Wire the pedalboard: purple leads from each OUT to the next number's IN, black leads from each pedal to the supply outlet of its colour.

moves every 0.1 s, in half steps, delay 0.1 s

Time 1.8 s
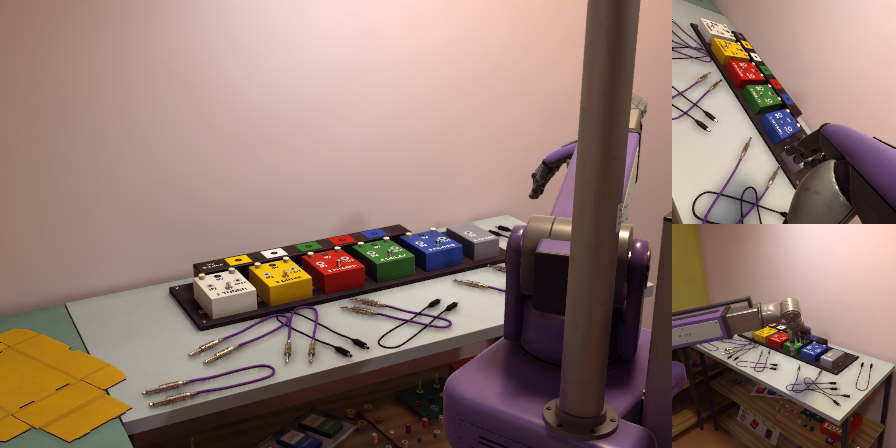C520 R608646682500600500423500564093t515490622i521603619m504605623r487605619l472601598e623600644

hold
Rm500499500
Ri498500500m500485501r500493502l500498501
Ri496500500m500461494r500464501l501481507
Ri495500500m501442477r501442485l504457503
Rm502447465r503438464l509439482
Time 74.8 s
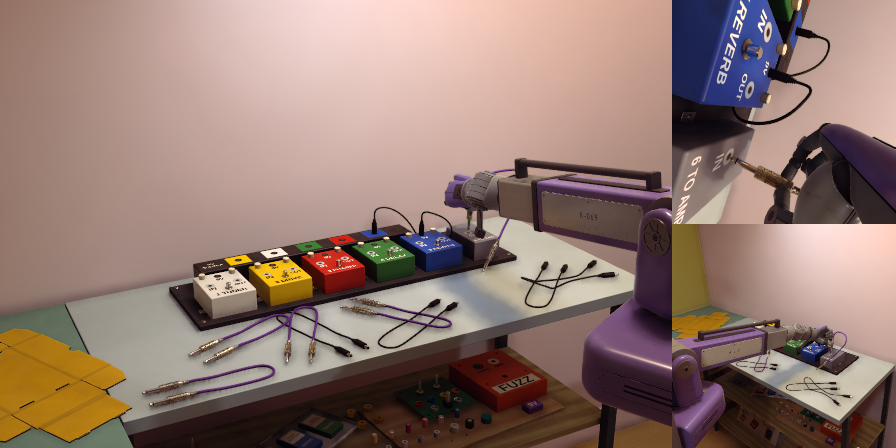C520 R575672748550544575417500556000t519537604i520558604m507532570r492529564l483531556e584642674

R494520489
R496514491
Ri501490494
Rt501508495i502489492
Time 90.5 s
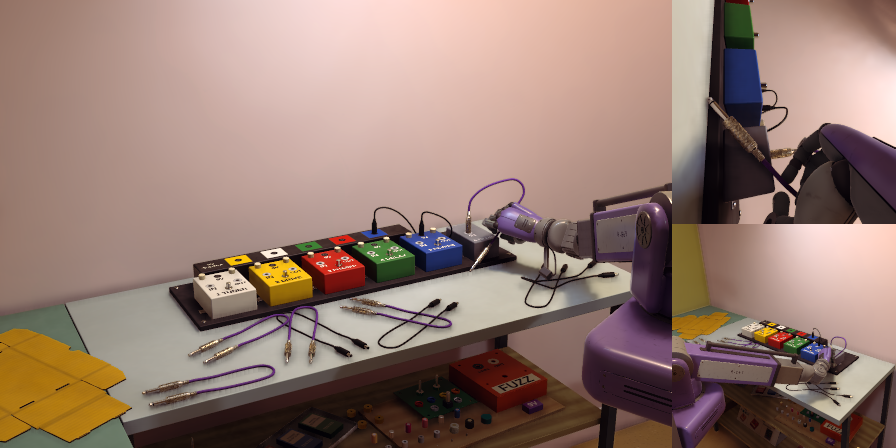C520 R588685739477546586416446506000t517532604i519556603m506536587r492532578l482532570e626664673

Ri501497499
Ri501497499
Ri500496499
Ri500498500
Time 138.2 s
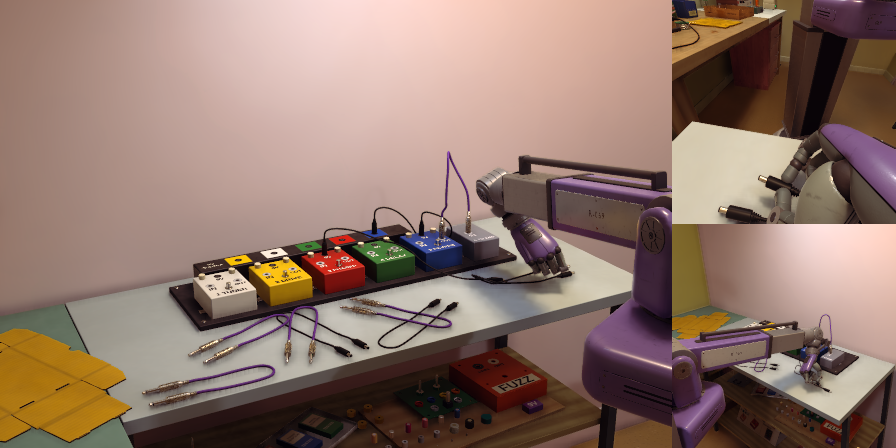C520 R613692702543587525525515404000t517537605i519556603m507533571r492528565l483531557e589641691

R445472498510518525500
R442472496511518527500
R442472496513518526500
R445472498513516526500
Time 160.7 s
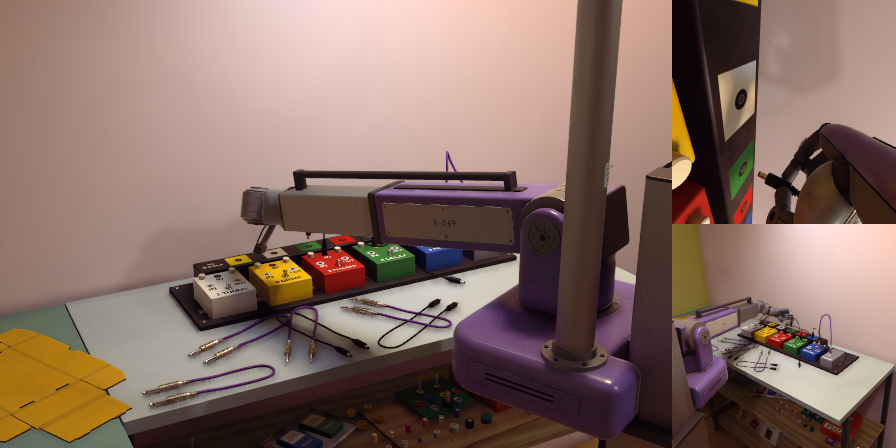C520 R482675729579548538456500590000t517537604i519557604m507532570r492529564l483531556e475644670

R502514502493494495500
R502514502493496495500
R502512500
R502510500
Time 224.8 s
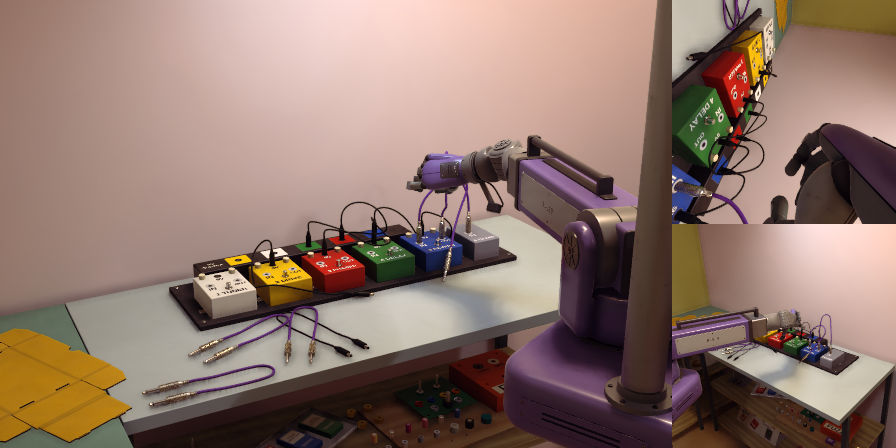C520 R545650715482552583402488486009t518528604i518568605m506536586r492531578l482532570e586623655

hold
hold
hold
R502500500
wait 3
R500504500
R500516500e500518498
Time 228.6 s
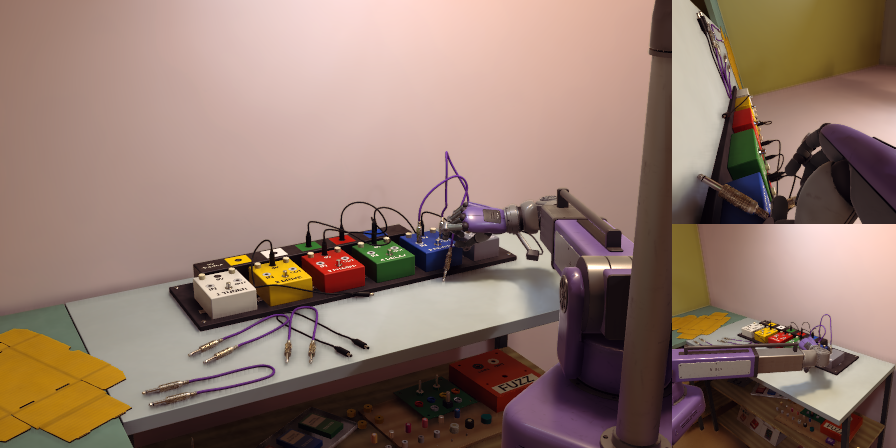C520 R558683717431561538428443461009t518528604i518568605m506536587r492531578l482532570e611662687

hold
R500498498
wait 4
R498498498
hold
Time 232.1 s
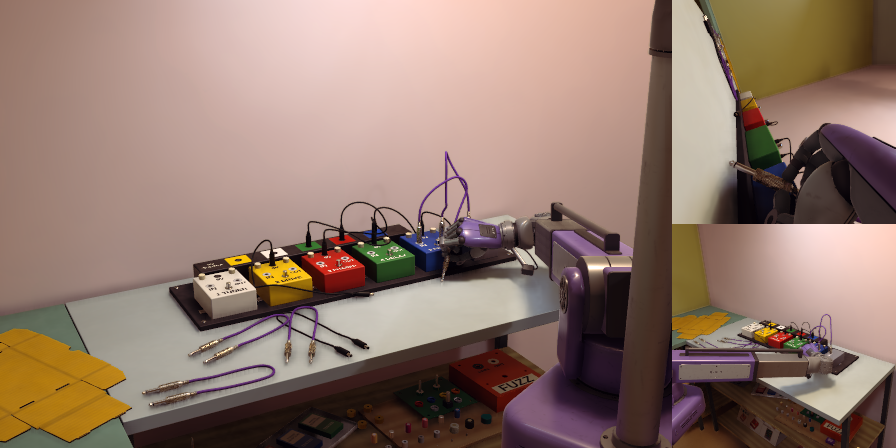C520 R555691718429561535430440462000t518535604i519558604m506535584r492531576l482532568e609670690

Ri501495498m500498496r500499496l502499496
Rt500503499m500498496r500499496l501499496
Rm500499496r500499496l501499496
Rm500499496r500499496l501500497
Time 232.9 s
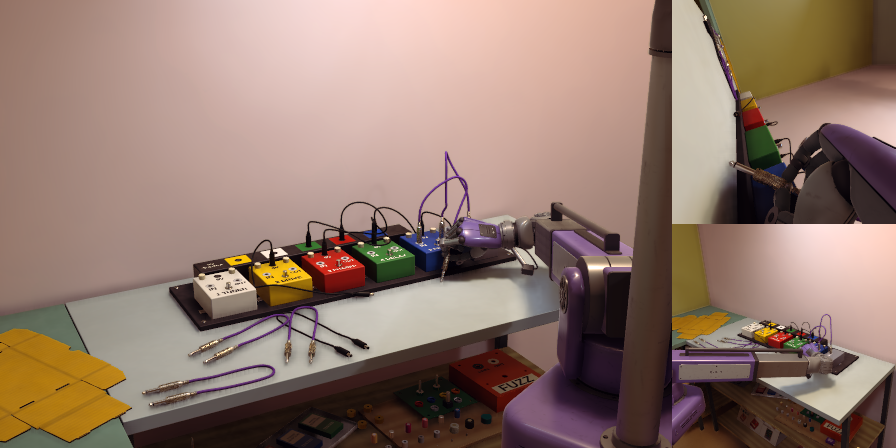C520 R555691718429561535430440462000t518536604i519557604m507532575r492529569l484530560e609669690

R511474494i504484488m500500497r500500496l500501498
R509462494t502517489i504484488m500500497r500500496l500500498
R503448495506500497500i504485489m500500497
R491438497513502494500r500500497
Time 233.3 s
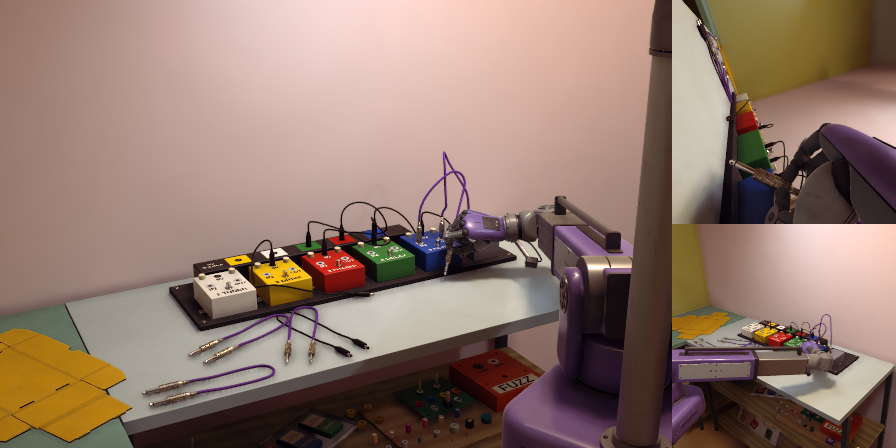C520 R557685717429561535430440462000t518536604i519556603m507533572r492529566l483531558e610666689

R478434500519506493500
R470438501525508490500
R466446502527508489500
R464452504527508489500
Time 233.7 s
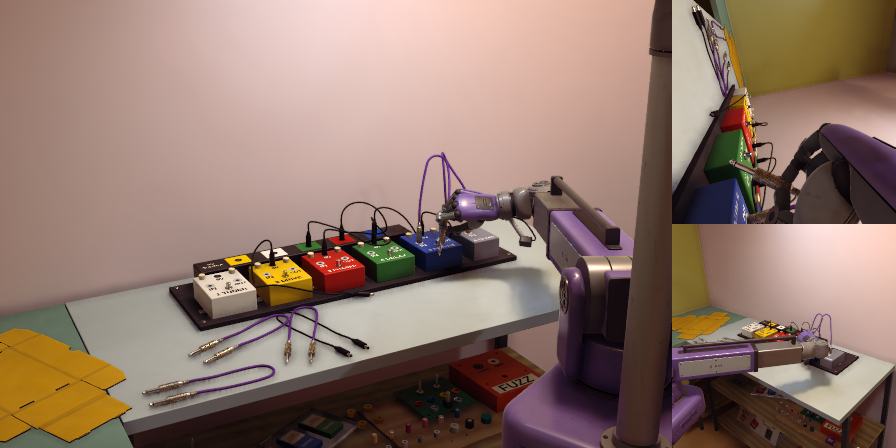C520 R552673718435560546424451457000t518537604i519556603m507533571r492529565l483531557e606653685

R464460504527508489500
R464462504527508489500
R464466504527508489500
R464468504527506489500
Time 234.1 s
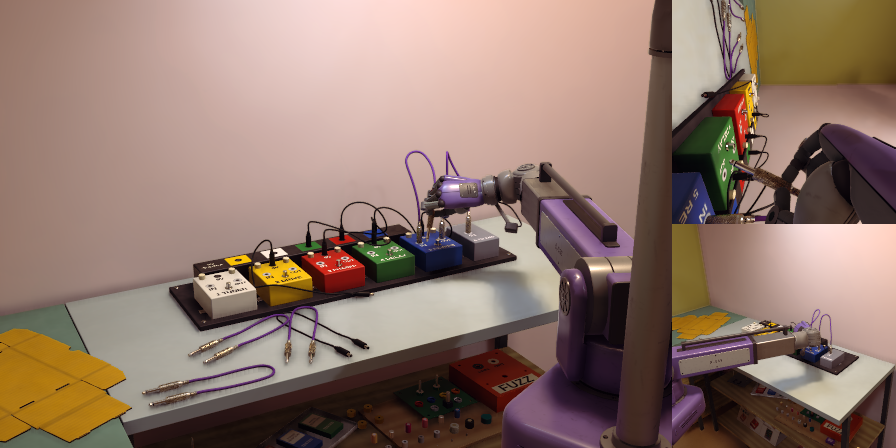C520 R545665720442555560419465453000t518537604i519556603m507533571r492529565l483531557e599644681

R462474505527508489500
R458480505527508489500
R457490508527508489500
R455502508527508489500t502518488i503485490m500500499r499500498l501500500
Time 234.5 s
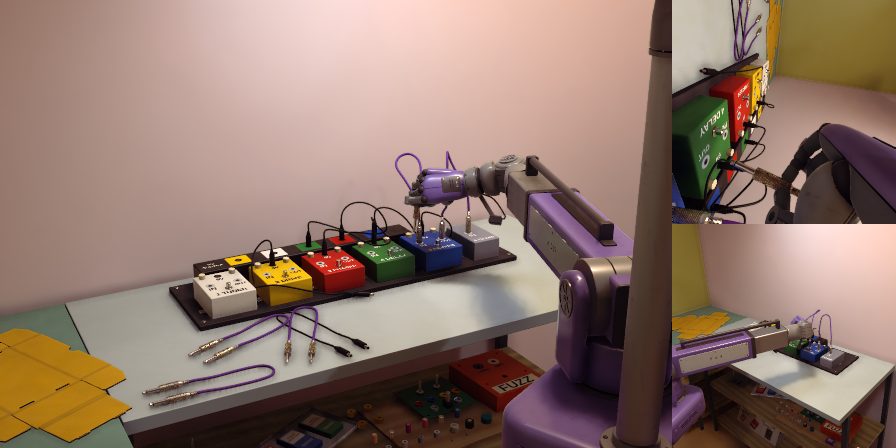C520 R536660722450546574414483453000t518537604i519556603m507533571r492529565l483531557e588638675

R457520508525508490500
R460532505525506490500
R466534504521506490500
R476526502515504493500
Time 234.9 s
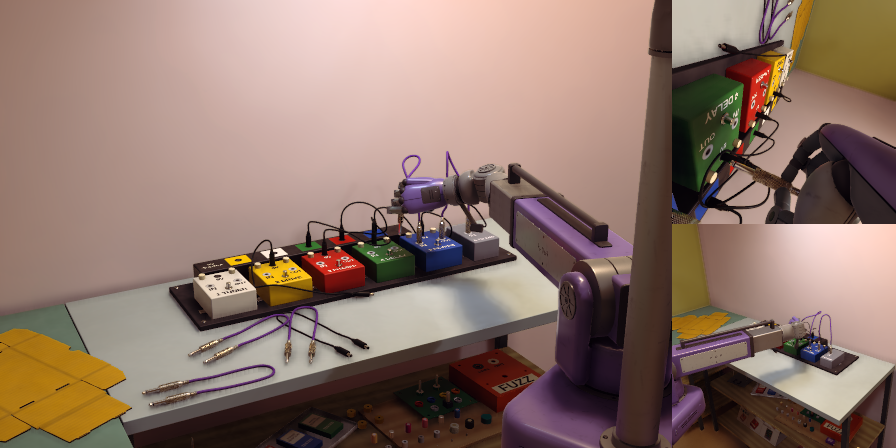C520 R529665724457536583411497455000t518537604i520556603m507533570r492528564l483531557e579643672

R488516500508502497500
hold
hold
hold
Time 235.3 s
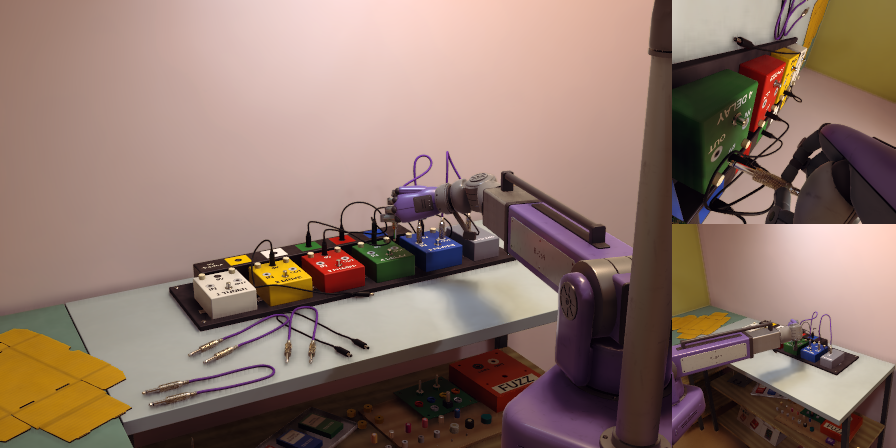C520 R527667724458534584410499456000t518537605i520556603m507533570r492528564l483531557e577645671

hold
hold
R502496500
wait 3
R498504500495500497500
R496510503493500495500
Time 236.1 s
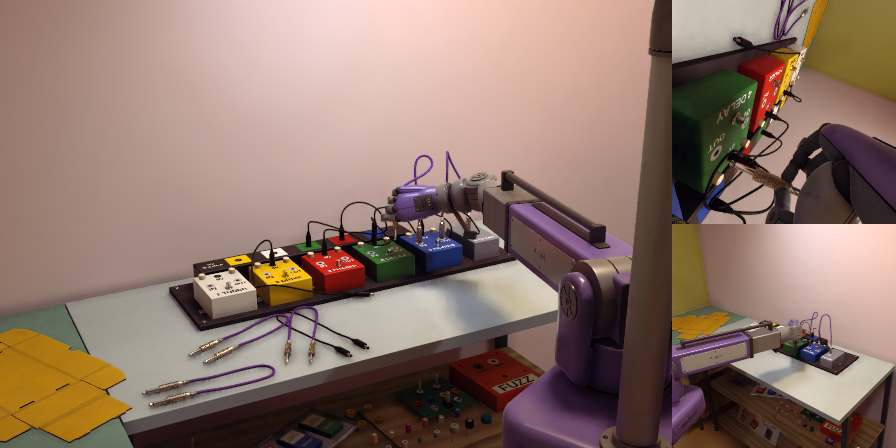C520 R527667724458535584410499456000t518537604i520556603m507533570r492528564l483531557e577645671

R496514503491500495500
R498516500493500497500
R498516498496500499500t503518487i503485490
R500518498
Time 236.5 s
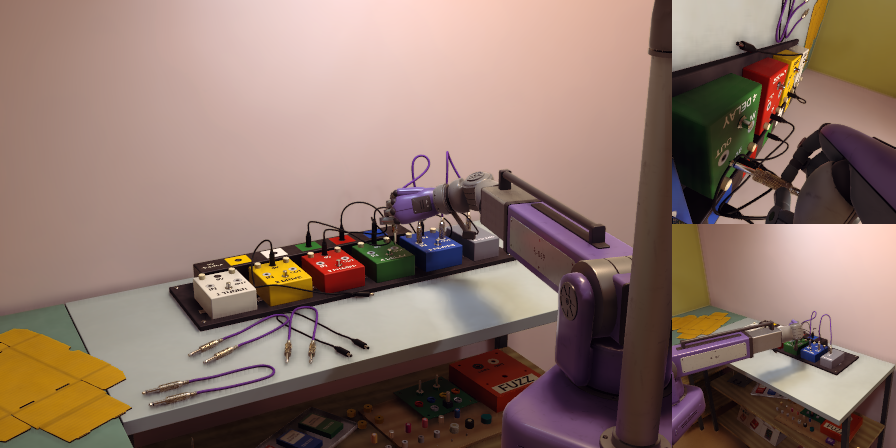C520 R526670725460540582410500456000t518537604i520556603m507533570r492528564l483531557e576646673

R501520496
R503520495
R501512496
hold
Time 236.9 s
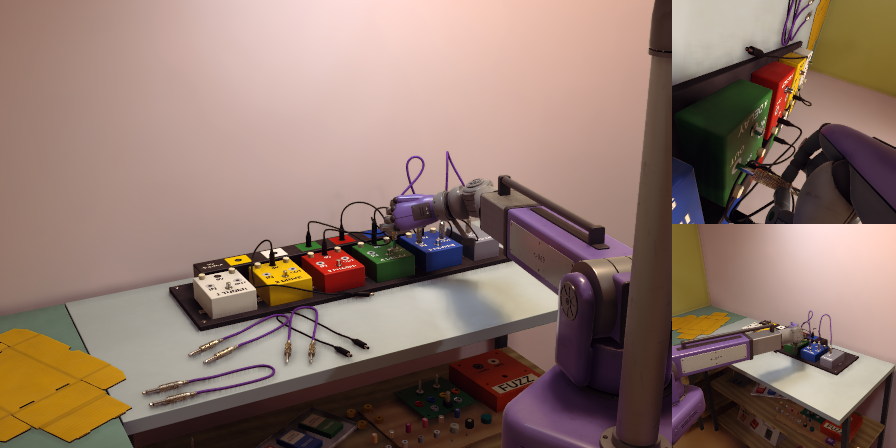C520 R527674724460540582410499456000t518537604i519556603m507533570r492528564l483531557e576648672

hold
R500502500
hold
R500506500t503521483i504482487
R500512500
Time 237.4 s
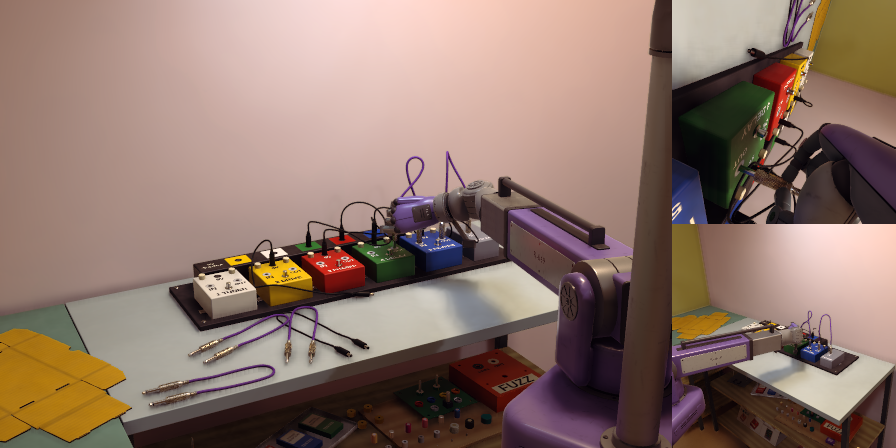C520 R527674724460540582410499456000t517537604i519557603m507533570r492528564l483531557e576649672

R500516500i504481486
R500518500t504522482
R500520500
R498524502
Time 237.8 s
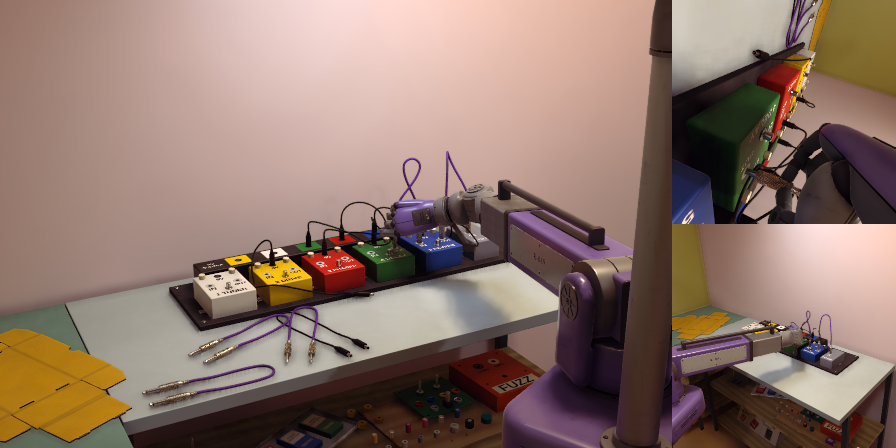C520 R527676724459540582410499456000t516537604i519557603m507533570r492528564l483531557e576650672

R498528502t505520484i505480484
R498530502
R498522502
hold
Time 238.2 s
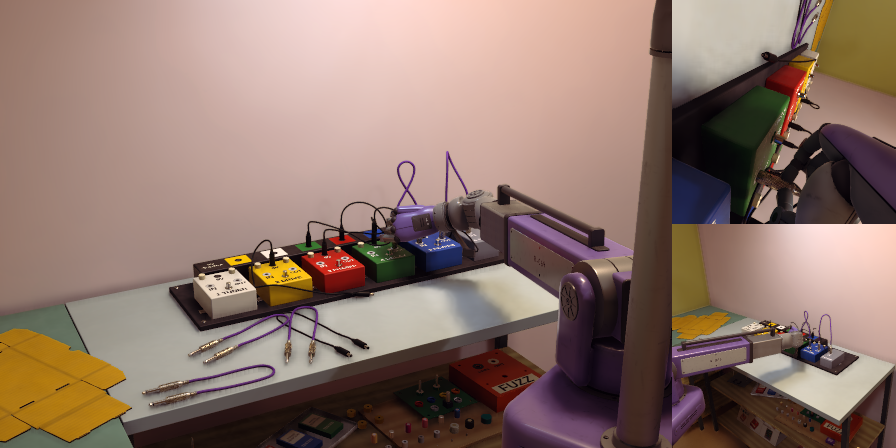C520 R527680724459541582410499456000t515538604i519556603m507533570r492528564l483531557e576653673

hold
R498506502t503511493i502489493r500500499
R498498502t501500500i500499500r500500501l500500501
R498498500t500499500i500501500r499500500l499500500
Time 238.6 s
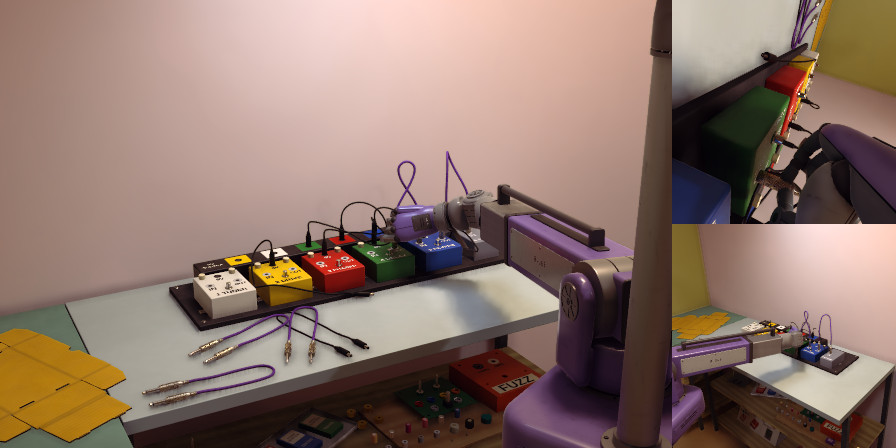C520 R527679724460541582410499456000t515537605i520557604m507533570r492528565l483531557e576653673

R498498500r500500499l501500500
Rt500499499i500500499r500500499l501500500
Rt500499499i500501500l501500500
R500498500t500495500i499504501m500500501r500500501l500500501
R502496498t501491499i498510502m500502505r500501505l500500502
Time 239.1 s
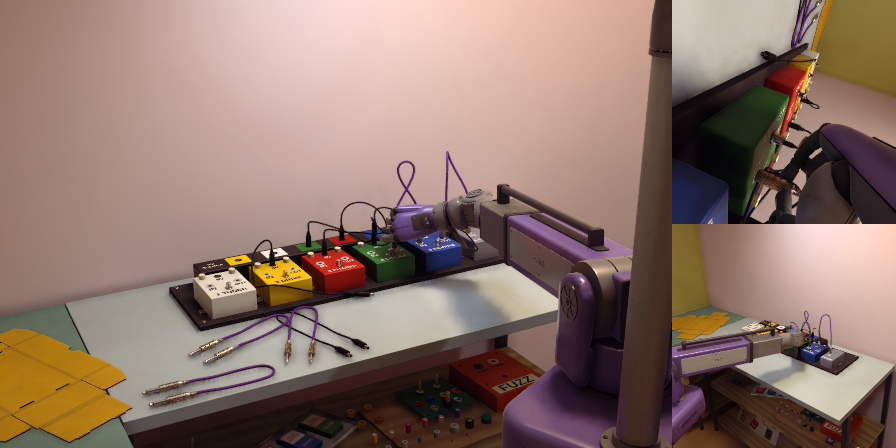C520 R526679724460541582410499456000t515534605i519559604m507533570r492528565l483531557e576653673

R507486484t501490501i498511502m500502510l500500508
R515474469t502496500i499506501m500500510r500501504l500500508
R519460458498500500500t501500500i500501500m500502509r499501505l500502510
R518450454496500499500t501499499i500501500
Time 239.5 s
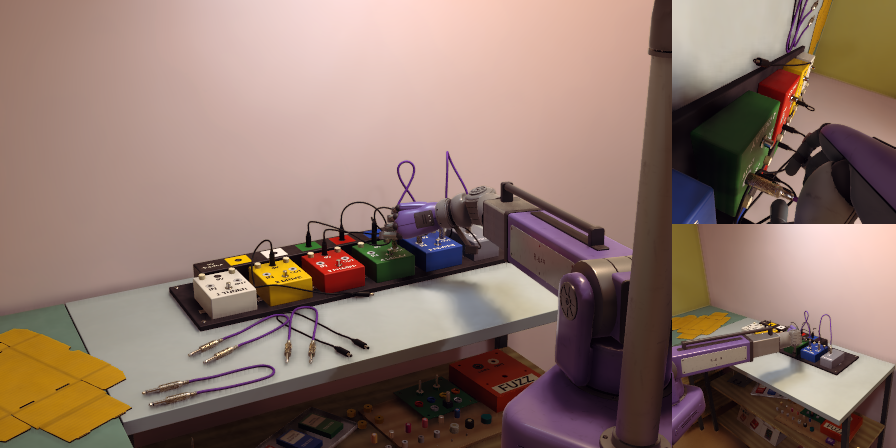C520 R528676721460541582410499456010t517526605i517569605m507534580r492529570l482530563e577651670

R508450452486502499500t500495500i500505500m500503505r499501503l500502505
R497460448475504498500t499492501i499508500r500501503l500501503
R488478445467504498500t498490503i498510502r500501503
R486498444465502498500t498489506i498511507m499500502
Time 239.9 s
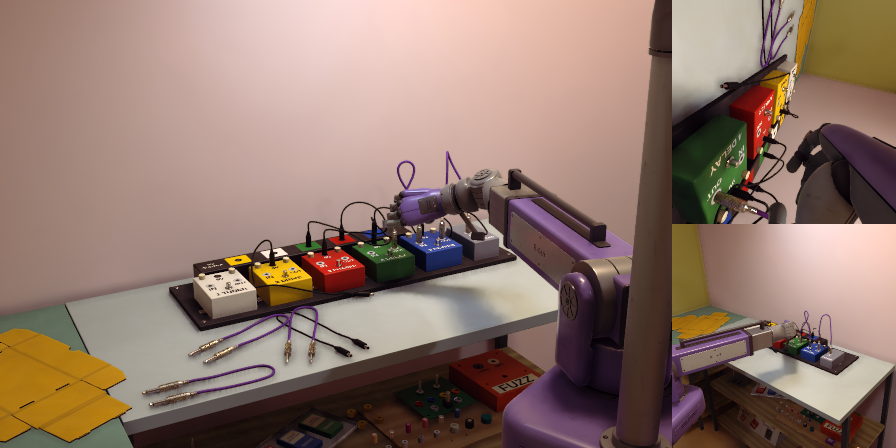C520 R529668709462553576409494458022t516520606i517576606m507537585r491531576l481532569e578639660

R489508451469502499500t499488511i499511511l501500501
R493512463478502500500t499490513i499511514r500500501l501500501
R497508480488502500500t500493510i500505510
R499504492494500499500t500496506
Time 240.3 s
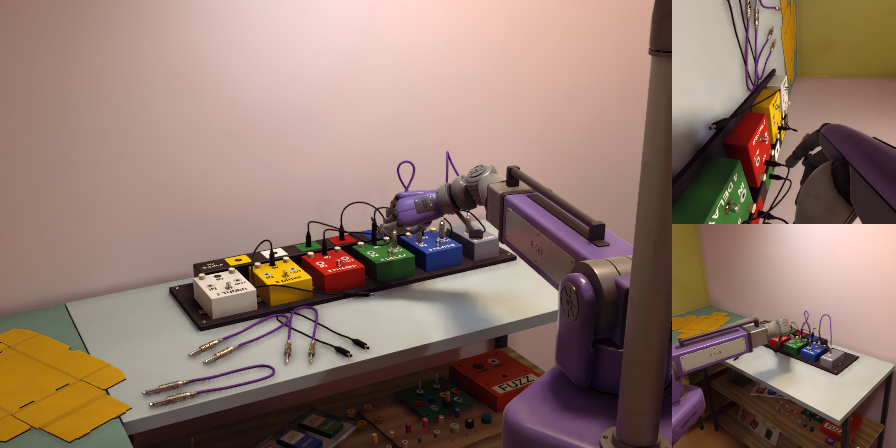C520 R527670701463565567409488461042t515506619i515590621m506536587r491531578l482532570e576638656

R500500498t501498503i501501501
Rt501498501i500502500
hold
Rt499499500 B502504500
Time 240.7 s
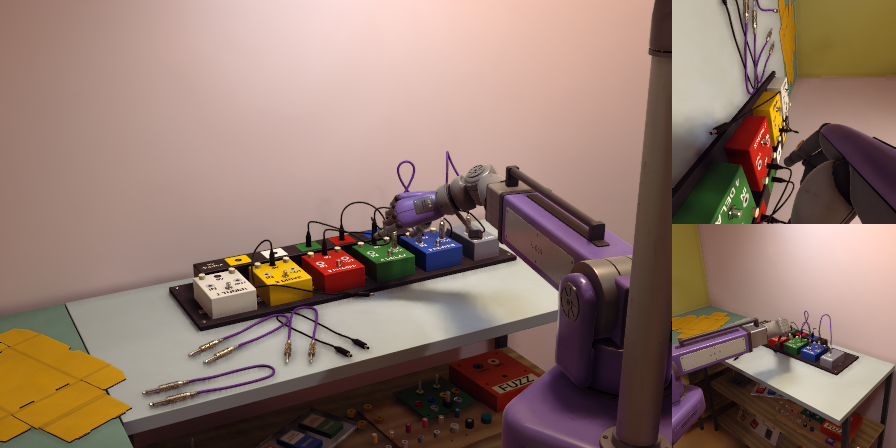C520 R527670701463566566409488461045t516504622i515591622m506536587r492531578l482532570e576638657

B506515500
B510527499
B512531499
B510524500
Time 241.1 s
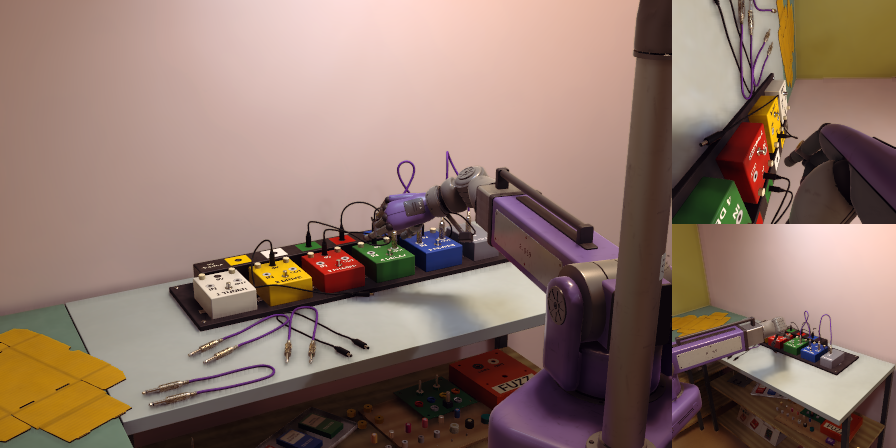C520 R520670697463566566409488461045t515504622i515591622m506536587r492531578l482532570e571638654

hold
hold
hold
hold
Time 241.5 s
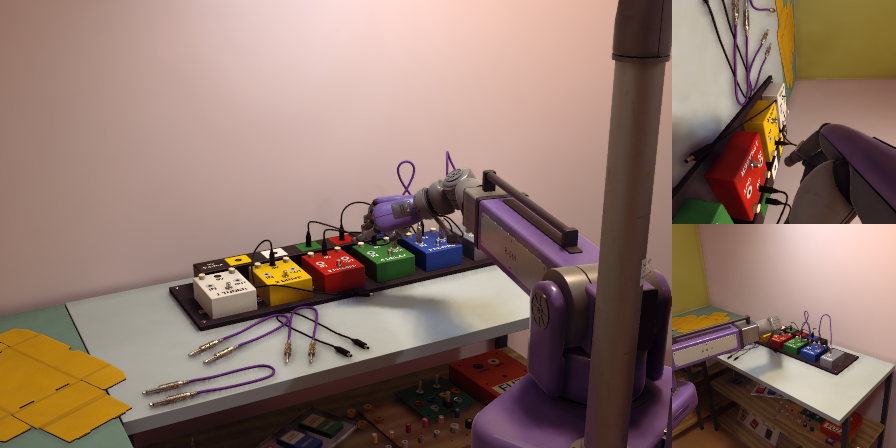C520 R516670695464566566409488461045t515504622i515591622m506536587r492531578l482532570e565638651

hold
hold
hold
R495498497494506501500
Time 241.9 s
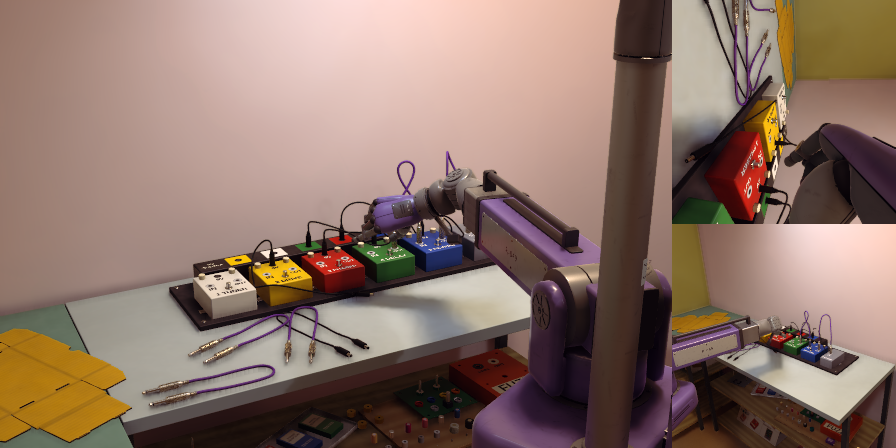C520 R516670695464566566409488461045t515504622i515591622m506536587r492531578l482532570e565638651

R489498496486514500500
R482498493480520502500
R480498491476526502500
R478500492472528501500
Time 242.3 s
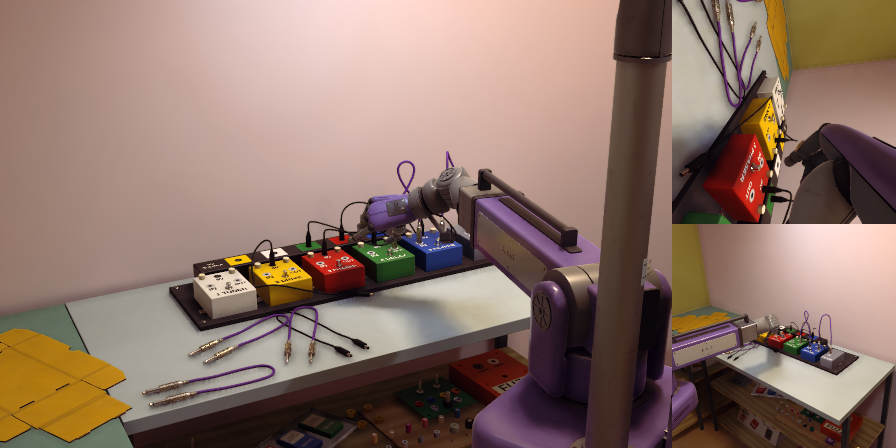C520 R514670694470572562405484472045t515504622i515591622m506536587r492531578l482532570e562637649

R476500492472530501500
R476500492474530501500
R478498492474532501500
R479498494474532501500
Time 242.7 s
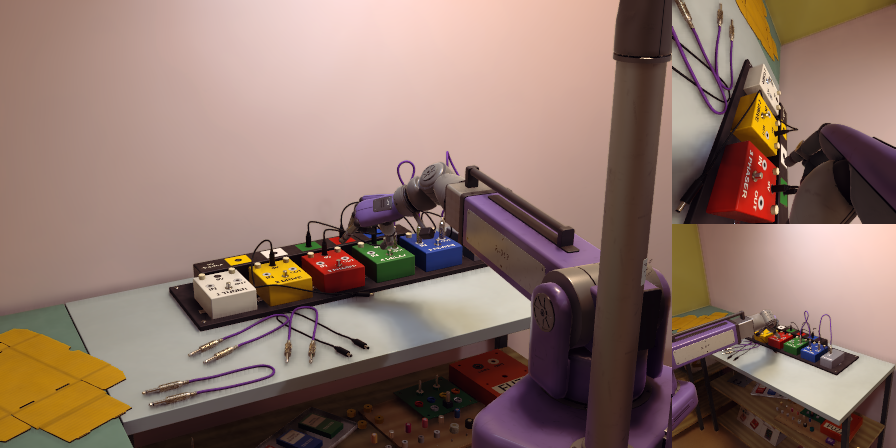C520 R509671692481583552402481496045t515504622i515591622m506536587r492531578l482532570e555634647

R479500494476532500500
R479500494478532500500
R480500491478534500500
R480500491478536500500
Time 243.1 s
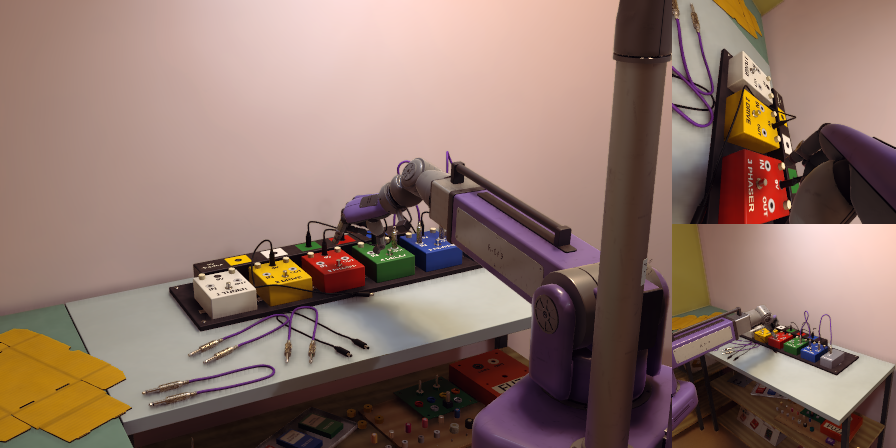C520 R505671690492591540404482521045t515504622i515591622m506536587r492531578l482532570e548631645

R481500493478536500500
R479500494478534500500
R481500493480536500500
R481502493482536499500
